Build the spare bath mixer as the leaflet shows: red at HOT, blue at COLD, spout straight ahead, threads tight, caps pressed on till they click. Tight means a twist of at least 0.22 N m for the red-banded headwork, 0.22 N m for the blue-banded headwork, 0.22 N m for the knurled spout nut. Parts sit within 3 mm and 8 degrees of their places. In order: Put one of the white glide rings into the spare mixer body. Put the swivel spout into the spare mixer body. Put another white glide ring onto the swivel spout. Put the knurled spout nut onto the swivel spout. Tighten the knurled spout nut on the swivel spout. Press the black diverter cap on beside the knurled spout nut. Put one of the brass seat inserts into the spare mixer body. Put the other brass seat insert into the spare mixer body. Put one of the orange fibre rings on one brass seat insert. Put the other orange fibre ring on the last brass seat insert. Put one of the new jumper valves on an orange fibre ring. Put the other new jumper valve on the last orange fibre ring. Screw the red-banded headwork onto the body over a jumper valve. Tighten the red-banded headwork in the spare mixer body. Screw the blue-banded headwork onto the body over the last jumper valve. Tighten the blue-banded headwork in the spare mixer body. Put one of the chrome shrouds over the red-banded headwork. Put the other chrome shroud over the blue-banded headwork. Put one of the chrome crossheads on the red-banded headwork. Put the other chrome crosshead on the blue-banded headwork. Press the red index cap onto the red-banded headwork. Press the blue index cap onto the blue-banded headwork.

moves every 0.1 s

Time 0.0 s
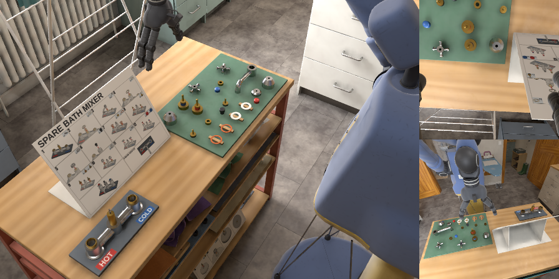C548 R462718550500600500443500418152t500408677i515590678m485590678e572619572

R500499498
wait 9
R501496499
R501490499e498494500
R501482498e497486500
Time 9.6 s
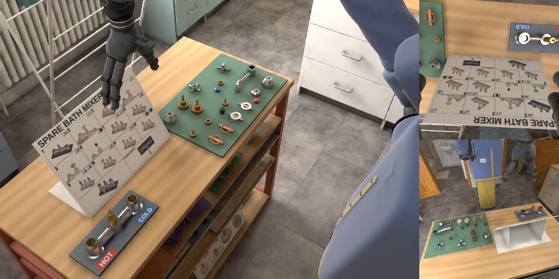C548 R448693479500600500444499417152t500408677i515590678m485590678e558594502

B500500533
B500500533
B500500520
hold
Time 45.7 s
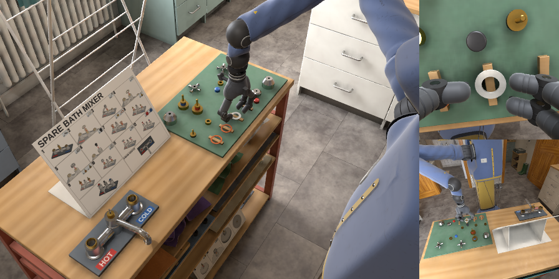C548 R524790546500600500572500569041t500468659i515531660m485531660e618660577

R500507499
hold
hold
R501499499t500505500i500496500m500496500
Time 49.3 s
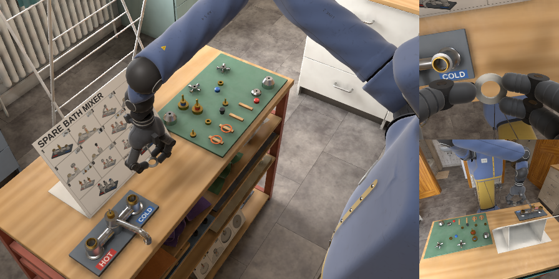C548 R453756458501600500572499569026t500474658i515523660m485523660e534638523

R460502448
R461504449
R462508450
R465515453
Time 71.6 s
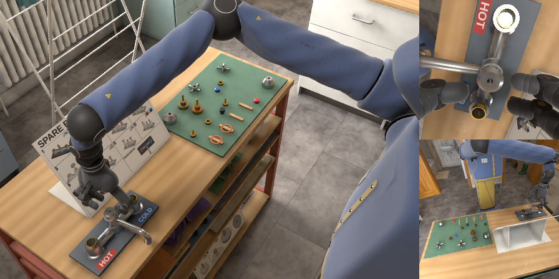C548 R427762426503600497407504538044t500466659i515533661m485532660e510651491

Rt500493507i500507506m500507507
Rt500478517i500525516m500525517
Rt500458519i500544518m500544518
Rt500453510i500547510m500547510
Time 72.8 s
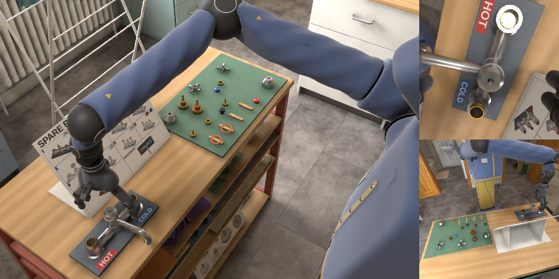C548 R427762426503600497405504530137t500419677i515579679m485579679e510650491

R500498498501469500500t500507499i500489499m500490499e499490488
R501498498501458502500t500506500i500489500m500489500e501482487
R503499498501449504500t500506500i500488500m500488500
R502498500500446503500t500507500i500487500m500488500e505479492
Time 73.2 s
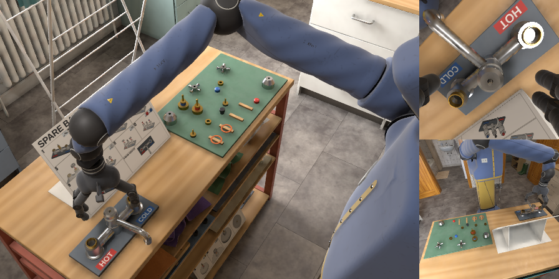C548 R427762426501600500404501472116t500428677i515566678m485567678e511643487

R501499501500446502500t500507500i500488500m500488500
R500499500500446501500t500508500i500488500m500488500e503480486
R500499499500447500500t500508500i500488500m500488500
R500498499500446500500t500509500i500488500m500488500e503481482
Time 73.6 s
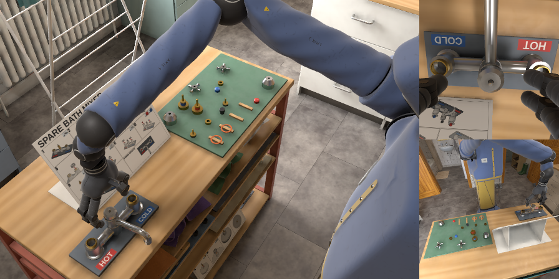C548 R427762426500600500452500412091t500437677i515550678m485552678e513634482

R500498499499445500500t500510500i500488500m500488500
R500498499499444500500t500510500i500488500m500488500e504481480
R500499499500443500500t500510500i500488500m500488500
R500498499500444500500t500511500i500495500m500495500
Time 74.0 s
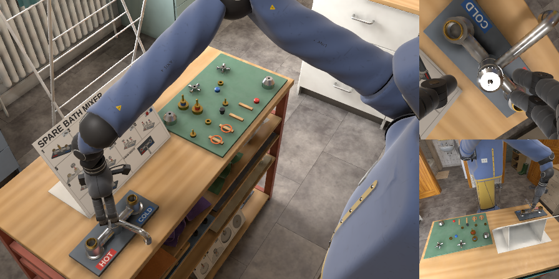C548 R427762426500600500531500405065t500449677i515536678m485537678e516624474

R500498498500444500500t500512500i500496500m500495500e503483476
R500499499500444500500t500512500i500498500m500496500
R501499499499444501500t500501500m500498500e504484474
R501499499499444500500t500509498i500491498m500491498
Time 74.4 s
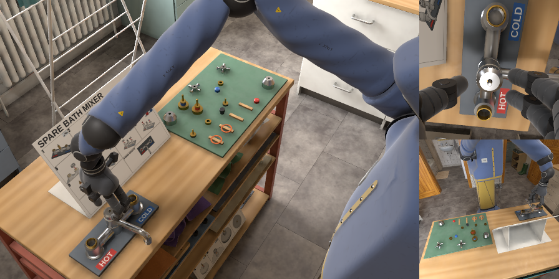C548 R426762426500600500591500458048t500462677i515532678m485532678e518616463

R501498499500444500500t500505500i500499500m500499500
R501498499500448500500t500511498i500494499m500494499
R500498499499453501500t500501501i500504501m500503501
R501499499499456500500e500498491
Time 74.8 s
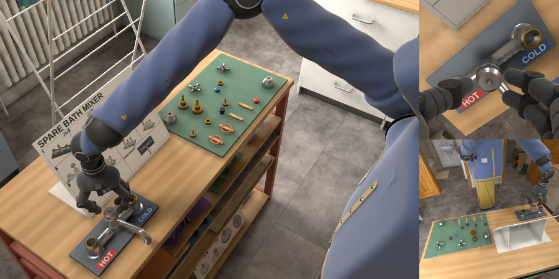C548 R426762425500600500595500532036t500470676i515528677m485528677e520611452

R501500499499457500500e498502497
R501503499499458500500e497505501
R502504499500457500500e497506503
R502503499500457500500e496507505
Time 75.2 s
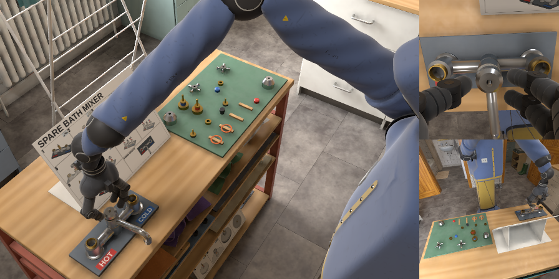C548 R427764425500600500558500582042t500467677i515531678m485531678e519611452

R501503499500457500500e497505501
R501503499500457500500e497505500
R501503499500456500500e496507503
R501504499499457500500
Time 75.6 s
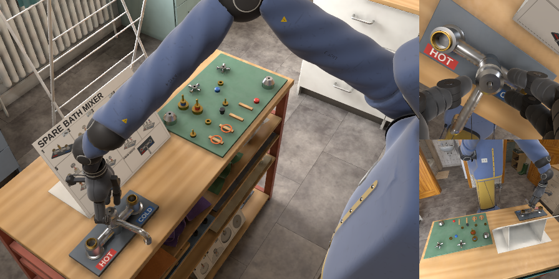C548 R427765425500600500498500600042t500467677i515531678m485531678e519612452

R501504500499457500500e497505499
R502503499500458501500e496507504
R502502499500471501500e496507507
R501500500500488500500
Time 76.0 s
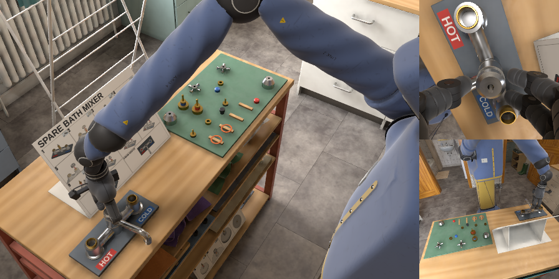C548 R427767425500600500446500584042t500467677i515532678m485531678e518613453

hold
R501499499
Rt500503500i500498500m500497500
Rt500506500i500495500m500495500e497506504
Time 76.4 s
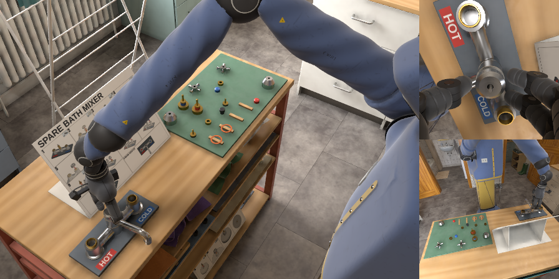C548 R427767425500600500444500583041t500468677i515531678m485531678e518613453

R501499499500501500500m500495500e496507508
Rt500506500i500495500m500495500e496508510
R501499500500502500500t500506500i500495500m500495500e496508510
R501499499500502500500t500500499i500495500m500495500e496508509
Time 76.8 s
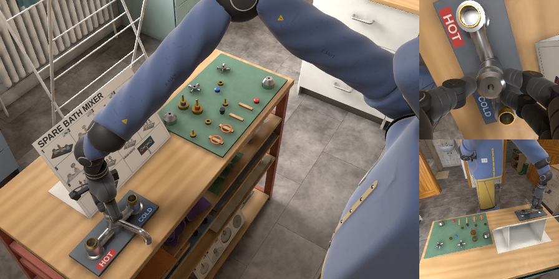C548 R427767425500600500446500584030t500473677i515526678m485525678e517615456

R500498499500504500500t500509497i500495498m500494498e496509510
R500499499501509500500t500520492i500487495m500487495e495511513
R501499499501517500500t500530487i500480492m500479491
R500498499500532500500i500480493m500479492e495512514
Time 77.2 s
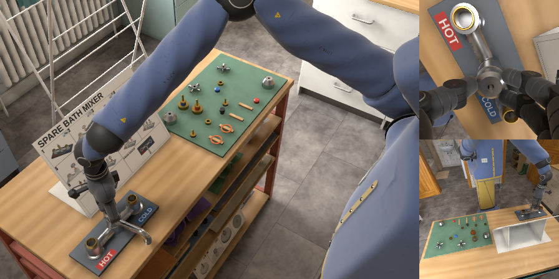C548 R427767425500600500457500590026t500475676i515524677m485523678e516618461

R500498499500547500500i500479493m500479492
R500498500501555500500
R500498500501557500500
R500498500501557500500
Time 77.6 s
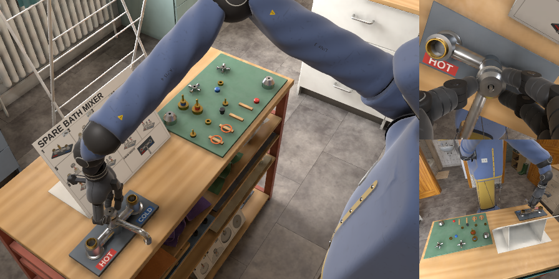C548 R427767425500600500529500596026t500475676i515524678m485523678e515625470

R500499500500557500500
R500498501500557500500
R501498501501557500500e494524517
R501499500501556500500
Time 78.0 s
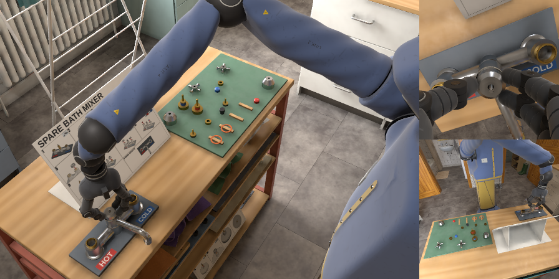C548 R426767425500600500591500543026t500475676i515524678m485523678e512634480

R501499500501555500500
R502498500500554500500
R502499500500555500500e495523511
R502499500500553499500
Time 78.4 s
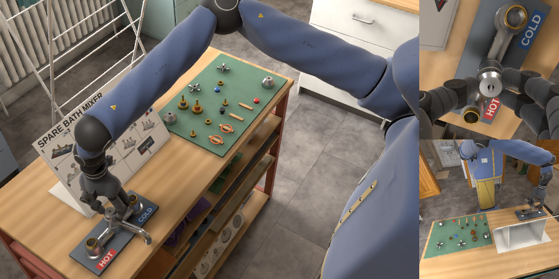C548 R426768426500600500593500464026t500475676i515524678m485523678e511644487

R503498500501552499500
R503499499501552500500
R503499499500552500500e496521507
R503498499500551500500
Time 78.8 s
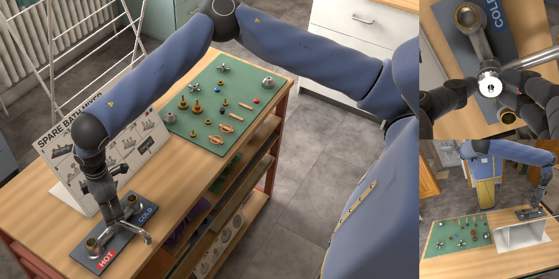C548 R426767426500600500543500410026t500475676i515524678m485523678e510652491

R503499498500551500500
R503499498500551500500
R503499497500552500500e496519502
R502498497500552499500
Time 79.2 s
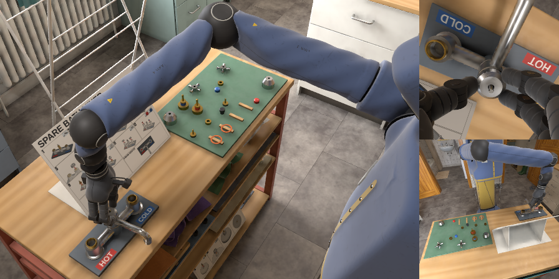C548 R427768426500600500469500405026t500475676i515524678m485523678e509660494

R502498497500551499500
R502499497500550500500
R502499496501549500500e497514499
R501498496501549500500e497511497
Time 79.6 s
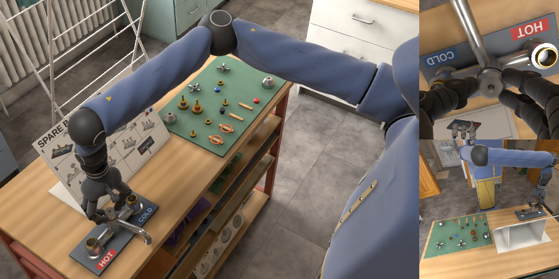C548 R427768426500600500413500450026t500476676i515524678m485523678e508667496

R501499496500549500500e498507498
R501499496500549500500e498505497
R500499497500547500500e498502496
R500499497500531500500
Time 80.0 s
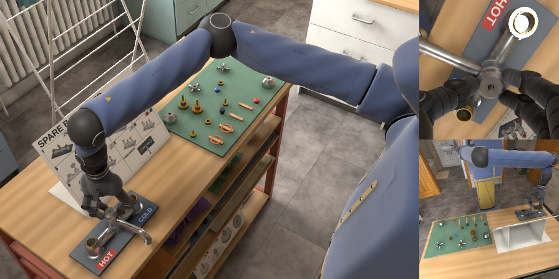C548 R427768426500600500402500519026t500475676i515524678m485523678e508668496

R500498497500513500500
hold
hold
Rt500523491i500483494m500483494e499495496
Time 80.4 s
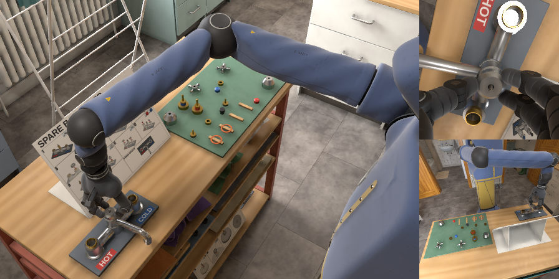C548 R427768426500600500405500530026t500475676i515524678m485523678e508669496

R500499498500498500500t500509497i500493498m500493498e500490496
R500498498500497500500t500499500i500501500m500501500e500488495
R500498498500496500500t500498500i500502500m500502500e500492496
R501499498500493500500t500497500i500503500m500503500e499503499
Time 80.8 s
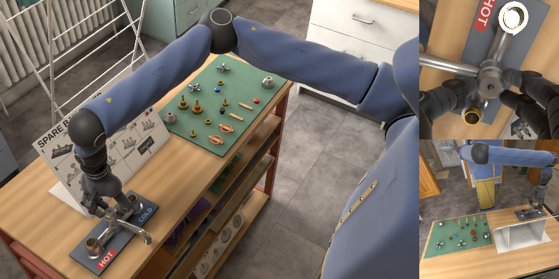C548 R427767426500600500404500527030t500473677i515526678m485525678e509664495

R501499499500487500500t500497500i500504500m500504500
R500499500500472500500t500495500i500505500m500506500
R500499499500458500500
R501499499500451500500m500503500e500488494
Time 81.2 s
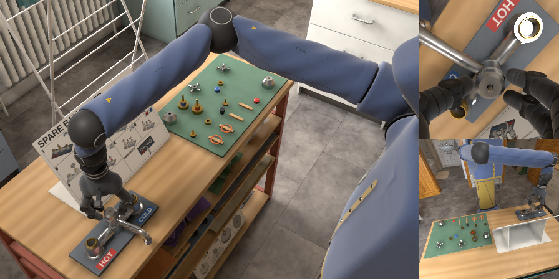C548 R427768426500600500401500489040t500468677i515531678m485531678e509663495

R501499499500450500500
R500498500500450500500e501484493
R500499500500449500500
R500498500500449500500e502483493
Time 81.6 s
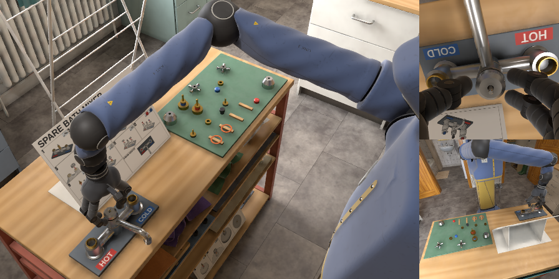C548 R427768426500600500434500425042t500467677i515531678m485532678e509656492

R501499499500449500500
R500498499500448500500e502482490
R500499499500447500500
R500498499499447500500e502480488
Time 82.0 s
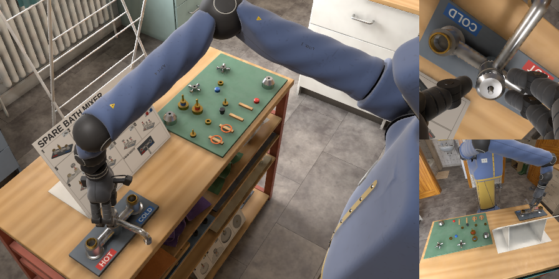C548 R427768426500600500504500400042t500467677i515531678m485532678e510648488

R500498499499448500500
R500498499500448500500
R500499498500447500500
R500499498500445500500e503481483
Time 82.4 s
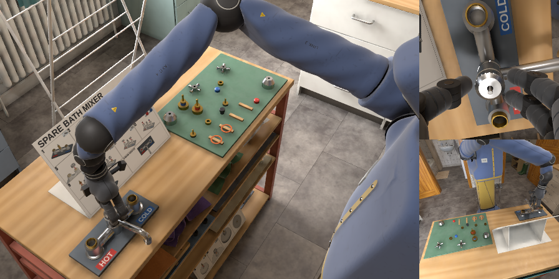C548 R427768426501600500572500431042t500467677i515531678m485532678e511639483

R500498499499445501500
R501498498499445500500e504480482
R501498499500445500500
R501499499500443501500
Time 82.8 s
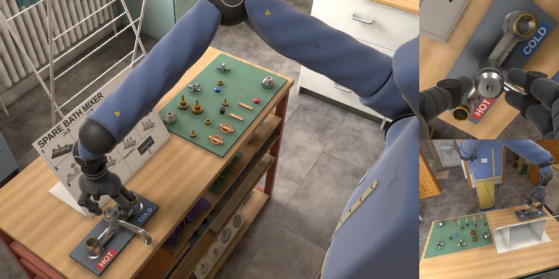C548 R426767426501600500600499505042t500467677i515531678m485532678e513629475

R501499498499442501500e504480477
R501498499499442500500
R501498499500443500500
R501499499500442500500
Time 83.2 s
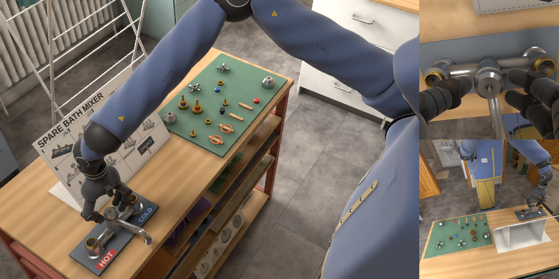C548 R427768426500600500563500578042t500467677i515531678m485532678e516620464

R501499499499442500500
R502498499499442500500
R502498500499445500500
R501498500500451500500e501497489
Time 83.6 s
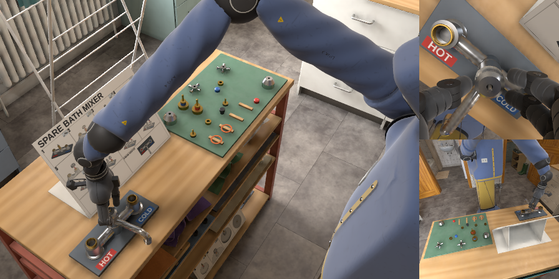C548 R427768425500600500484500599042t500467677i515532678m485532678e518614453

R501498500499456500500e499502498
R501499499499467500500e498504502
R501499500500484500500
R501499499
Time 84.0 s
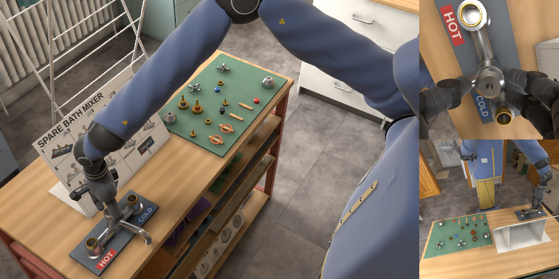C548 R427768426500600500441500581042t500467677i515532678m485532678e518614452

hold
hold
Rt500505500i500495500m500495500e497505506
R501499499500501501500
